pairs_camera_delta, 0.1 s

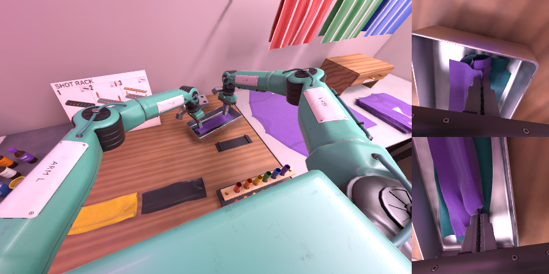R 118 -150 857, -7 80 60, -57 -53 63, 3. L -34 -64 783, 22 63 74, -57 -53 62, 2. Base. Camera 1418, 0 -64 -77

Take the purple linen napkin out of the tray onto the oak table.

R: position x=+0 y=-5 z=-3 rotation rx=+2.1 ry=-1.2 rz=+1.0 grip=+3 | L: position x=-1 y=-4 z=-5 rotation rx=+2.1 ry=-1.2 rz=+1.0 grip=+3 | base forward=+0 left=+0 turn_left=+0.0
